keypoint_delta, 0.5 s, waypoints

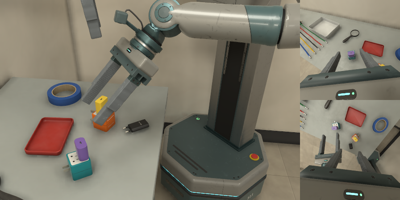R -131 269 702, 15 99 -4, -17 6 98, 66. L -127 406 565, -64 70 -32, -44 1 90, 80. Camera 588, 0 56 83, 100 0 0

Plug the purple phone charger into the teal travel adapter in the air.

R500500500 L501496500500501501500502501
